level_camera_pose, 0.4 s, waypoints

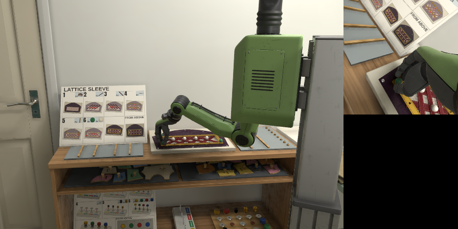R -42 502 1321, -1 100 3, -60 -3 80, 16, tips 15 32 124, 23 62 126, 6 62 125, -10 40 66. Base. Camera 548, 0 27 96, 100 0 0
R490625580499600503440497580016t500500500i500500500m500500500r500500500 B500500500

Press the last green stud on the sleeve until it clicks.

R489626580499600503440497580008t500505500i500495500m500496500
